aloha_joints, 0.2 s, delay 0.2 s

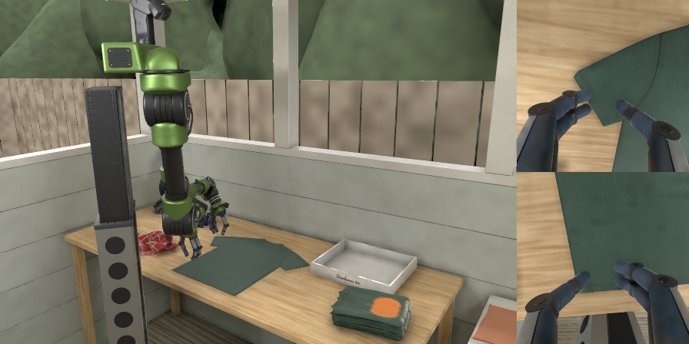R joints -76 2 81 34 -60 115, 140 217 866, 5 2 -100, 63 -78 1, 32, tips 0 -25 145, 12 24 147, -12 24 147. L joints 61 -2 83 37 -97 67, 299 482 852, 0 0 -100, 64 -77 0, 31, tips 0 25 145, 12 -23 147, -12 -23 147. Torso joints 799. Base. Camera 53 -1507 1659, 22 94 -25, 97 -23 -2
[1.067, -0.027, 1.442, 0.646, -1.685, 1.178, 0.25, 0.000, 0.025, 0.145, 0.012, -0.023, 0.147, -0.012, -0.023, 0.147, -1.329, 0.043, 1.408, 0.589, -1.042, 2.005, 0.25, 0.000, -0.025, 0.145, 0.012, 0.024, 0.147, -0.012, 0.024, 0.147, 0.799, 0.000, 0.000, 0.000]

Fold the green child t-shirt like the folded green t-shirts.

[1.067, -0.021, 1.422, 0.645, -1.674, 1.169, 0.25, 0.000, 0.025, 0.145, 0.012, -0.024, 0.147, -0.012, -0.024, 0.147, -1.434, 0.031, 1.365, 0.610, -0.975, 2.075, 0.25, 0.000, -0.025, 0.146, 0.012, 0.024, 0.147, -0.012, 0.024, 0.147, 0.799, 0.000, 0.000, 0.000]
